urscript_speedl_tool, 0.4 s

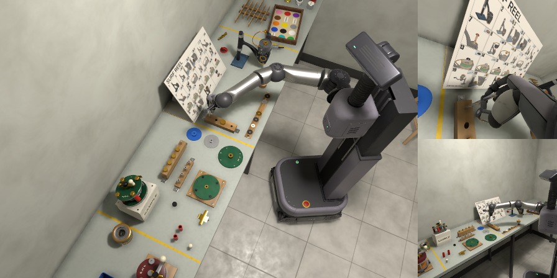R 6 1402 983, -11 99 -4, -33 0 94, 5, tips 15 25 91, 15 50 92, 5 37 55, -8 34 50. Base. Camera 1515, 0 87 50, 100 0 0

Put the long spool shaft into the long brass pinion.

speedl(in_tool([-0.016, 0.012, -0.096, -0.01, 0.00, -0.06]), a=5)
rq_move(255)
set_thumb([0.000, 0.000, 0.000])
set_index([0.000, 0.000, 0.000])
set_middle([0.000, 0.000, 0.000])
set_ring([0.000, 0.000, 0.000])
set_base([0.000, 0.000, 0.000])
